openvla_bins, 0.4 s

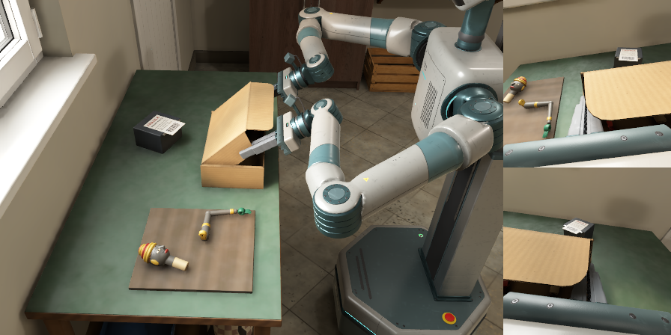R -6 -214 1600, -86 38 35, 5 -62 78, 3. L -19 -43 1387, -85 38 35, 3 -64 77, 2. Base. Camera 967, 0 -78 -63

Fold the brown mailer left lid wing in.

129 130 130 130 124 130 44 129 130 130 126 126 133 0 128 128 128
